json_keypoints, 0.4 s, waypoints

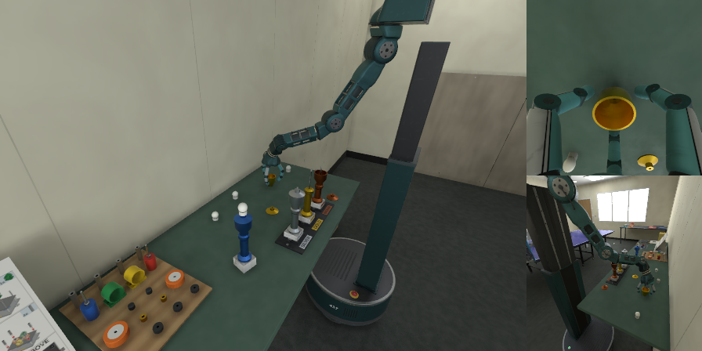R 465 230 40, 0 0 -100, -94 34 0, 68, tips 0 -42 152, 37 21 152, -36 21 152. Base. Camera -158 1252 697, 48 -74 -47, -83 -55 1
{"arm": {"points": [464.4, 230.7, 159.9, 506.3, 215.5, 40.0, 423.3, 245.3, 39.7], "thumb": [0.0, -42.5, 152.1], "index": [37.0, 21.4, 152.2], "middle": [-36.3, 21.0, 152.1]}, "base": [0.0, 0.0, 0.000]}

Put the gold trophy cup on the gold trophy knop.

{"arm": {"points": [465.2, 229.9, 159.9, 498.3, 218.4, 39.8, 431.4, 242.4, 40.1], "thumb": [0.0, -32.5, 151.2], "index": [26.2, 15.2, 150.3], "middle": [-25.8, 14.9, 150.1]}, "base": [-0.2, 0.0, 0.000]}
